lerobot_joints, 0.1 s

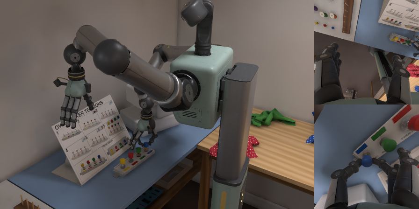R joints 80 29 -111 122 -72 -21 140, 349 -112 68, 0 0 -100, 75 66 0, 20, tips 0 -19 144, 23 79 145, 0 19 146, -23 79 145. L joints 162 53 -142 122 -82 37 -127, 410 341 428, 0 0 -100, 0 -100 0, 126, tips 0 76 145, 23 -74 147, 0 -74 147, -23 -74 147. Torso joints 817. Base. Camera -328 1329 1047, 36 -83 -43, -92 -40 2
{"right_j1.pos": 80.2, "right_j2.pos": 29.4, "right_j3.pos": -111.3, "right_j4.pos": 122.3, "right_j5.pos": -71.7, "right_j6.pos": -21.2, "right_j7.pos": 139.7, "right_grip.pos": 16, "right_thumb_x.pos": 0.0, "right_thumb_y.pos": -18.6, "right_thumb_z.pos": 144.5, "right_index_x.pos": 23.0, "right_index_y.pos": 78.9, "right_index_z.pos": 144.8, "right_middle_x.pos": 0.0, "right_middle_y.pos": 18.9, "right_middle_z.pos": 146.1, "right_ring_x.pos": -23.0, "right_ring_y.pos": 78.8, "right_ring_z.pos": 145.1, "left_j1.pos": 161.8, "left_j2.pos": 53.5, "left_j3.pos": -141.6, "left_j4.pos": 122.1, "left_j5.pos": -82.4, "left_j6.pos": 36.9, "left_j7.pos": -127.2, "left_grip.pos": 100, "left_thumb_x.pos": 0.0, "left_thumb_y.pos": 75.7, "left_thumb_z.pos": 144.9, "left_index_x.pos": 23.0, "left_index_y.pos": -74.0, "left_index_z.pos": 146.6, "left_middle_x.pos": 0.0, "left_middle_y.pos": -74.0, "left_middle_z.pos": 146.6, "left_ring_x.pos": -23.0, "left_ring_y.pos": -74.0, "left_ring_z.pos": 146.6, "t1.pos": 817.2, "forward.pos": 0.0, "left.pos": 0.0, "turn_left.pos": 0.0}

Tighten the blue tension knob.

{"right_j1.pos": 79.0, "right_j2.pos": 29.6, "right_j3.pos": -109.6, "right_j4.pos": 122.2, "right_j5.pos": -73.3, "right_j6.pos": -21.6, "right_j7.pos": 164.2, "right_grip.pos": 4, "right_thumb_x.pos": 0.0, "right_thumb_y.pos": -6.7, "right_thumb_z.pos": 140.0, "right_index_x.pos": 23.0, "right_index_y.pos": 78.0, "right_index_z.pos": 145.3, "right_middle_x.pos": 0.0, "right_middle_y.pos": 0.4, "right_middle_z.pos": 138.9, "right_ring_x.pos": -23.0, "right_ring_y.pos": 78.8, "right_ring_z.pos": 145.1, "left_j1.pos": 161.8, "left_j2.pos": 53.5, "left_j3.pos": -141.6, "left_j4.pos": 122.2, "left_j5.pos": -82.3, "left_j6.pos": 36.9, "left_j7.pos": -127.2, "left_grip.pos": 100, "left_thumb_x.pos": 0.0, "left_thumb_y.pos": 75.7, "left_thumb_z.pos": 144.9, "left_index_x.pos": 23.0, "left_index_y.pos": -74.0, "left_index_z.pos": 146.6, "left_middle_x.pos": 0.0, "left_middle_y.pos": -74.0, "left_middle_z.pos": 146.6, "left_ring_x.pos": -23.0, "left_ring_y.pos": -74.0, "left_ring_z.pos": 146.6, "t1.pos": 817.3, "forward.pos": 0.0, "left.pos": 0.0, "turn_left.pos": 0.0}
